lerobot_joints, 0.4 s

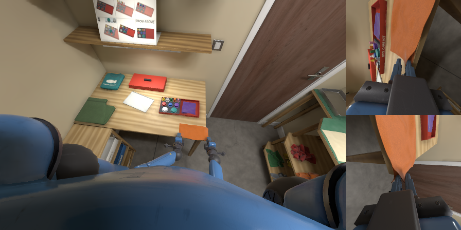R joints 7 -20 81 40 -10 -134, 436 -237 24, 82 0 -58, 58 0 82, 14. L joints -50 -5 69 -66 -44 2, 438 6 25, 82 1 -57, -57 0 -82, 14. Torso joints 827. Base. Camera 96 9 936, 50 7 -86, 14 -99 0
{"right_j1.pos": 7.3, "right_j2.pos": -19.6, "right_j3.pos": 81.3, "right_j4.pos": 40.2, "right_j5.pos": -9.5, "right_j6.pos": -134.2, "right_grip.pos": 15, "left_j1.pos": -50.2, "left_j2.pos": -5.0, "left_j3.pos": 68.9, "left_j4.pos": -65.5, "left_j5.pos": -44.0, "left_j6.pos": 2.4, "left_grip.pos": 15, "t1.pos": 826.8, "forward.pos": 0.0, "left.pos": 0.0, "turn_left.pos": 0.0}

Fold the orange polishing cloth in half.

{"right_j1.pos": 7.5, "right_j2.pos": -20.8, "right_j3.pos": 82.9, "right_j4.pos": 37.8, "right_j5.pos": -10.3, "right_j6.pos": -132.0, "right_grip.pos": 15, "left_j1.pos": -51.3, "left_j2.pos": -6.0, "left_j3.pos": 70.4, "left_j4.pos": -65.2, "left_j5.pos": -45.1, "left_j6.pos": 2.6, "left_grip.pos": 15, "t1.pos": 826.9, "forward.pos": 0.1, "left.pos": 0.0, "turn_left.pos": 0.0}
